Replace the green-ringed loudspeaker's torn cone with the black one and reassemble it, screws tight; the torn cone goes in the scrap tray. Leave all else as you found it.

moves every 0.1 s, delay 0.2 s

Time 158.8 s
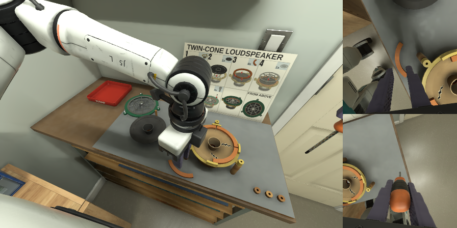C545 R592550293500600500572500431029e622499226 L510593295500600500560500580026e440510312 E515545

L547497527500515500500
L549498527501516500500
L549498527501516499500
L548499527501515499500
L544499526501514499500
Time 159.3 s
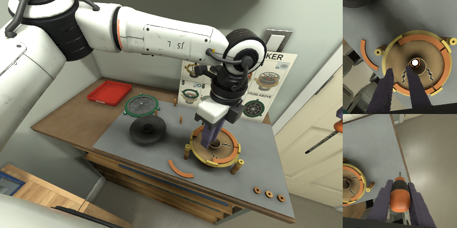C545 R592550293501600500572500431029e622499226 L535589309499600499579501561026e463516311 E515545

L533499519501511499500
L521500512502507499500
L510500506
L503500503
hold
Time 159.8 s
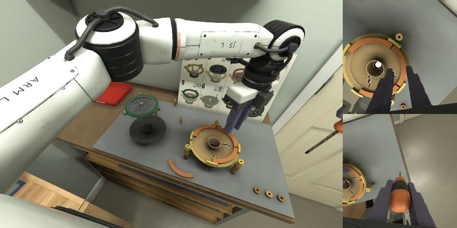C545 R592550293500600500572500431029e622499226 L553589318500600500590500544026e479520305 E515545

L500500501500500500500
hold
hold
L500506500
L500512500500499500500
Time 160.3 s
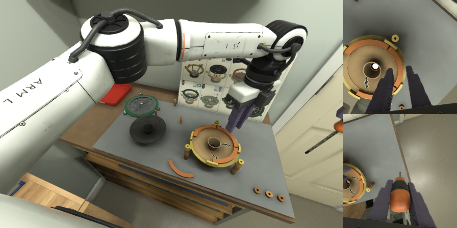C545 R592550293500600500572500431029e622499226 L553589319500600500590500544026e479521305 E515545

L500518500
L500520500
L500517500
L500511500
L500505500
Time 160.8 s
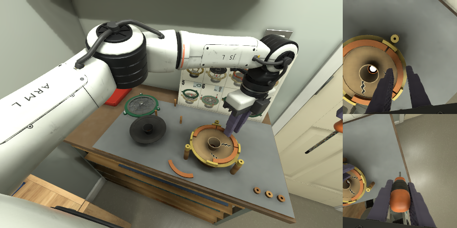C545 R592550293500600500572500431029e622499226 L553597319500600500590500544026e480525306 E515545

hold
L500500501
L500500500500499500482
L500500500
hold
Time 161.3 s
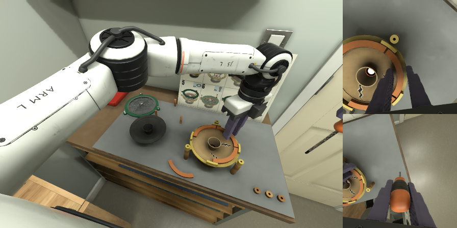C545 R592550293500600500572500431029e622499226 L553599319500600500589500545026e480526306 E515545

hold
hold
hold
hold
hold
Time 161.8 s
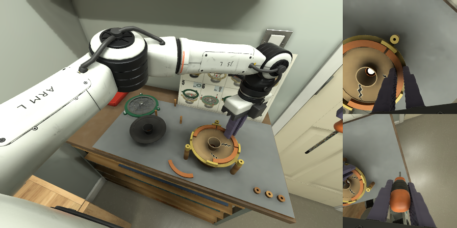C545 R592550293500600500572500431029e622499226 L553599319500600500589500545014e480526306 E515545

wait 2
L500495500
L500489500
L497483503
L493480509
L484485520500501500500
L475493530
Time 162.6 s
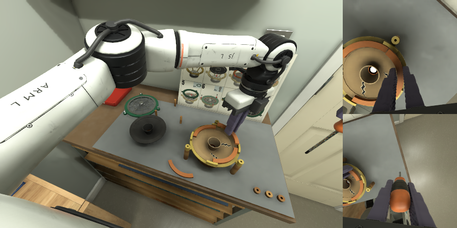C545 R592550293500600500572500431029e622499226 L552592321500600500589500545014e478522306 E515545

L468499537
L465502541
L466504541
L468506539
L475511530
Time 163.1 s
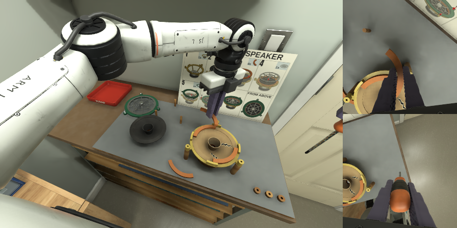C545 R592550293500600500572500431029e622499226 L535591341500600500590500544014e466523312 E515545

L484516519
L493521509501501500500e497508503
L498525503e499508502
L500526500500500500500
L500526500
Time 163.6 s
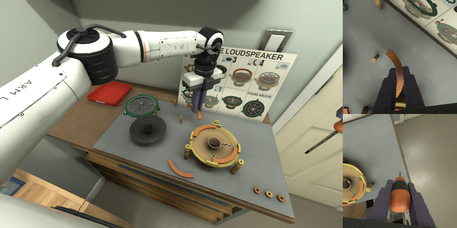C545 R592550293500600500572500431029e622499226 L528601350500600500590500544014e462528314 E515545

L500526500
L501524500
L501519500
L500514500
L500509500
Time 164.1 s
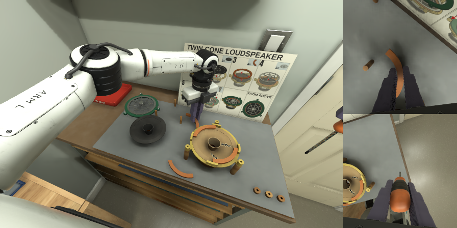C545 R592550293500600500572500431029e622499226 L528614350500600500590500544014e463535314 E515545

L500505500
hold
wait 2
L500500499500500500512
hold
L500500500
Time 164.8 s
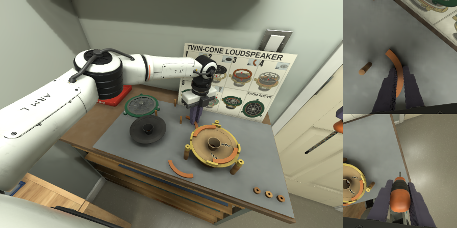C545 R592550293500600500572500431029e622499226 L528617350500600500590500544014e463536314 E515545

hold
hold
hold
L500494499500499500500
L500486498500497500500
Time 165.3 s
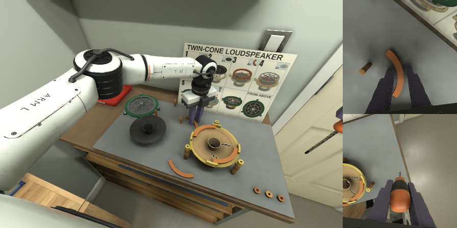C545 R592550293500600500572500431029e622499226 L528617350500600500590500544026e463536314 E515545

L501471494500489500500
L501459490500479500500
L501456485500470500500
L502461481500464500500
L503472479500461500500
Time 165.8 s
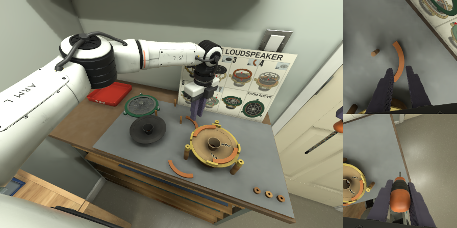C545 R592550293500600500572500431029e622499226 L528600346500600500573500569026e460526314 E515545

L503484478499459500500
L503491478499457500500e499486497
L502494478500457500500e498484496
L503494478500458500500e498486496
L503494480499461500500e499488496
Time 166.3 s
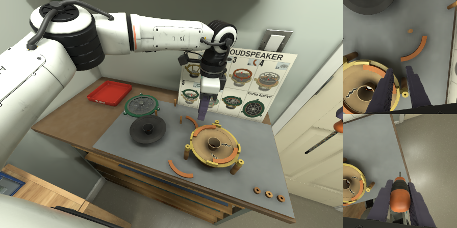C545 R592550293500600500572500431029e622499226 L530591334500600501504499600026e458516312 E515545

L502496485499470500500
L501498490500480500500
L500499495500490500500
hold
hold
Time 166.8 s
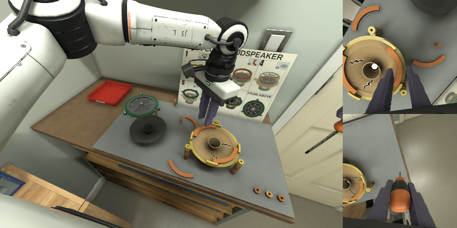C545 R592550293500600500572500431029e622499226 L530589327500600500456499590026e458512311 E515545

hold
L500506500
L500512500500499500500
L500518500
L500520500
L500517500
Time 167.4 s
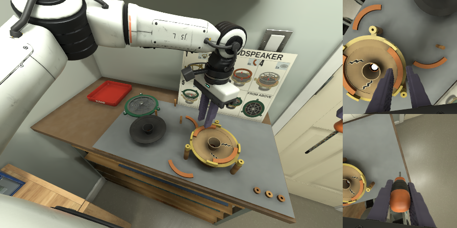C545 R592550293500600500572500431029e622499226 L530592327500600500455500590026e458514312 E515545

L500511499
L500505500
hold
hold
L500500500500500500482
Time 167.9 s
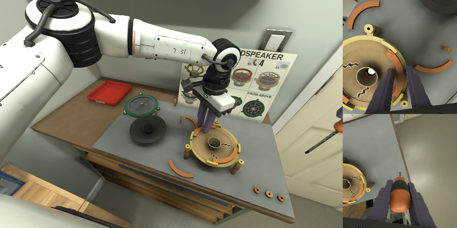C545 R592550293500600500572500431029e622499226 L530599327500600500455500590026e458517312 E515545

hold
hold
hold
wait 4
L500494500
L499488500
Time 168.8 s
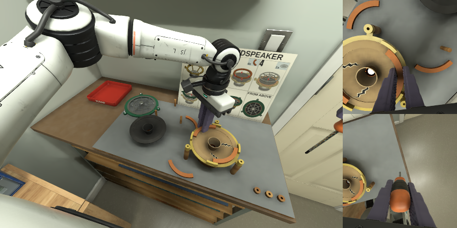C545 R592550293500600500572500431029e622499226 L530599327500600500455500590014e458517312 E515545

L496481501
L491478504
L477485510
L464495515
L459507517500501500500
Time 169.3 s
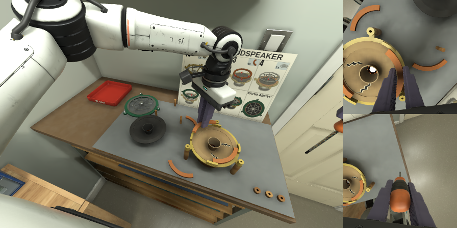C545 R592550293500600500572500431029e622499226 L527591328500600500456500590014e453513312 E515545

L461516515
L473524510
L487529506e492510503
L496529503
L499528500
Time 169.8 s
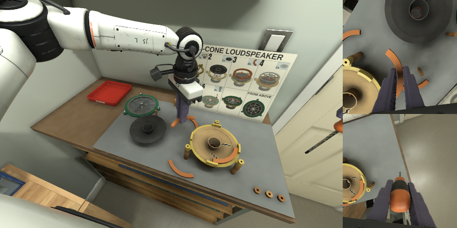C545 R592550293500600500572500431029e622499226 L509598335500600500456500590014e439517314 E515545

L500527500
L501525500
L500521500
L500516500
L500510500
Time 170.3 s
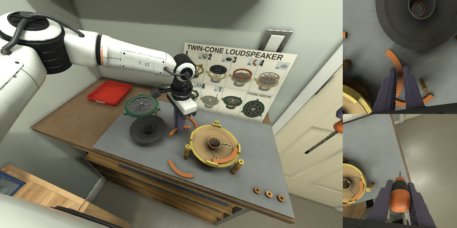C545 R592550293500600500572500431029e622499226 L509613336500600500457500590014e440524316 E515545

L500505500
hold
hold
L500500500500500500512
hold
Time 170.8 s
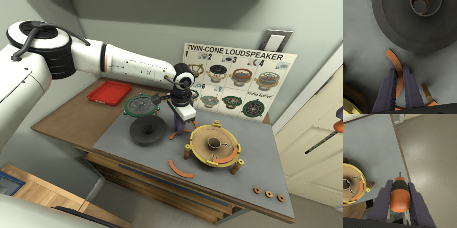C545 R592550293500600500572500431029e622499226 L509617336500600501456499590014e440525316 E515545

hold
hold
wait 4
L500494500
L500487500
L500477500
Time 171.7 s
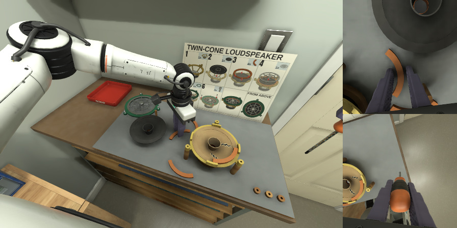C545 R592550293500600500572500431029e622499226 L509617336500600500456499590026e440525316 E515545

L500469500
L501463498
L505461494
L514464485e509479494
L524471475e518481494
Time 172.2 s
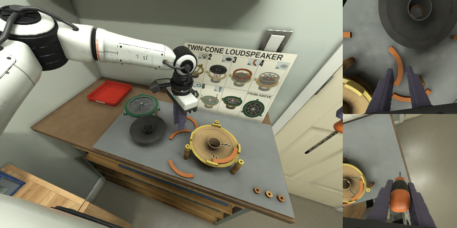C545 R592550293500600500572500431029e622499226 L509601335500600501456499590026e439517314 E515545

L532482466e526488495
L538492459499500500500e533491494
L541497456
L541498456
L540498457
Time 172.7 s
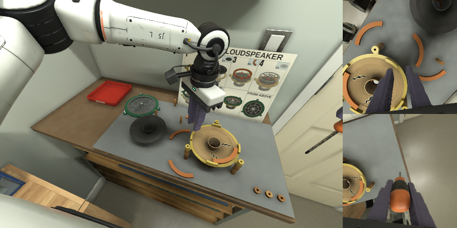C545 R592550293500600500572500431029e622499226 L525590318500600500456500590026e454509311 E515545

L538498460
L529498469
L519499480
L509499490
hold
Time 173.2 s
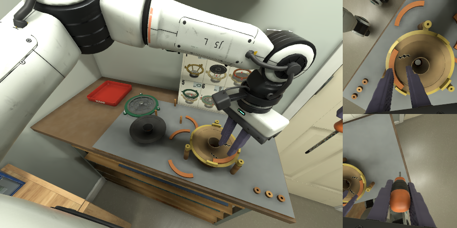C545 R592550293500600500572500431029e622499226 L544589298499600500456499590026e471508305 E515545

hold
hold
L500507500
L500513500
L500518501
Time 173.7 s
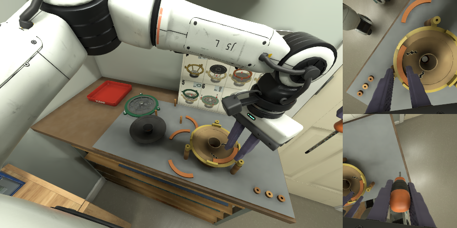C545 R592550293500600500572500431029e622499226 L545589296500600500456500590026e472509305 E515545

L500519501
L500516500
L500511500
L500505500
hold
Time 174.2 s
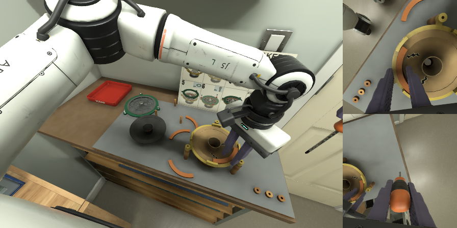C545 R592550293500600500572500431029e622499226 L545598296500600500456500590026e473513306 E515545

L500500500
L500500500500500500482
hold
hold
hold
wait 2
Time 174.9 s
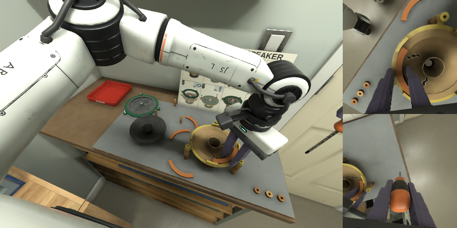C545 R592550293500600500572500431029e622499226 L545599296500600500456500590014e473513306 E515545

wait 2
L500495500
L499488500
L496480502
L489477504500498500500
L474483510500495500500
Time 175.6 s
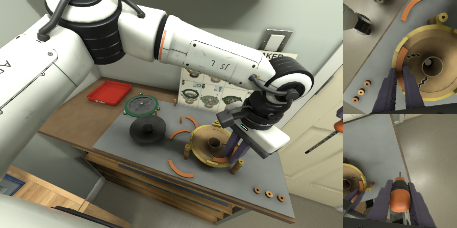C545 R592550293500600500572500431029e622499226 L545595296500600500456500590014e472511306 E515545

L460492517500493500500
L451498521499492500500e453491509
L447502522499491501500
L446503522500491501500
L447507522500491501500
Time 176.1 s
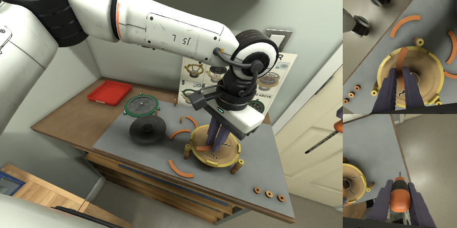C545 R592550293500600500572500431029e622499226 L526589304501600500446501584014e449505310 E515545

L455517518500493501500
L466528514500495501500
L480534509500496501500
L491536504
L497533501
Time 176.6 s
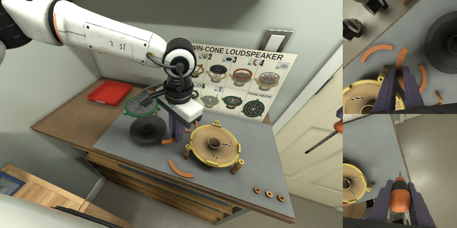C545 R592550293500600500572500431029e622499226 L502599314500600500435501576014e430511312 E515545

L499528500
L500522500e505508503
L500517500e505505502
L501511500
L500506500
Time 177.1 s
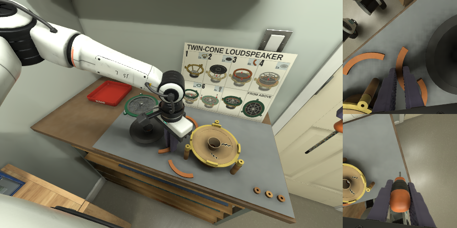C545 R592550293500600500572500431029e622499226 L501614315500600500435500576014e432517314 E515545

hold
hold
L500500500
hold
L500500500500500500512
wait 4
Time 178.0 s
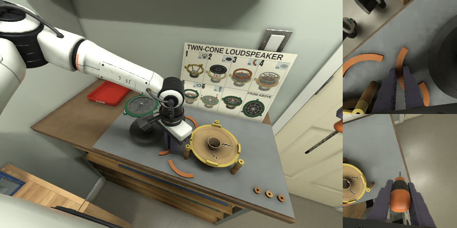C545 R592550293500600500572500431029e622499226 L501617315500600500435500576014e433518314 E515545

hold
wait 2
L500495500
L500489500
L500480500
L500473500
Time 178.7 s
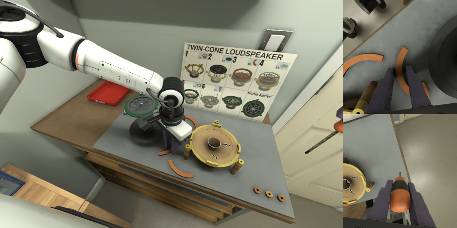C545 R592550293500600500572500431029e622499226 L501615315500600500435500576026e432517314 E515545

L500469500
L501469500
L503471499499504501500
L506475498498510502505
L513484497497520505500
